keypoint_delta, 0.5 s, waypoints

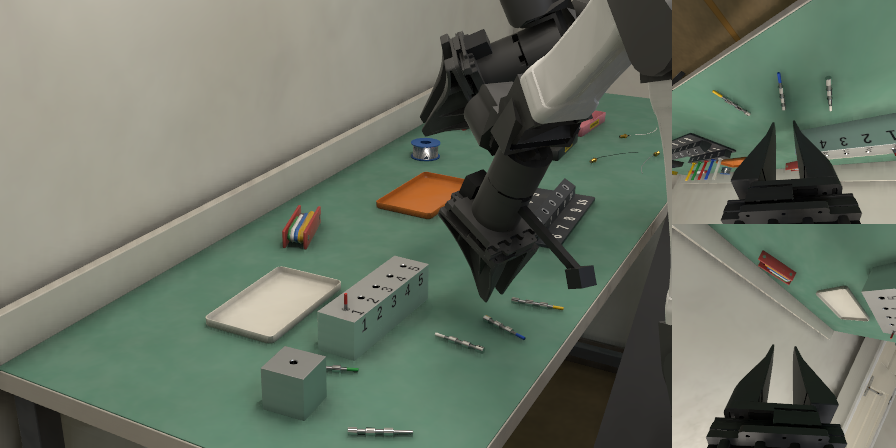R 119 351 1180, -89 42 15, 1 36 -93, 26. L 183 504 1000, -22 89 41, -80 8 -60, 24. Camera 1354, 0 39 92, 100 1 0

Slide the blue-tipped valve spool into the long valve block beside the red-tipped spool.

R509510472503447535484449548 L503508506501501499502502497
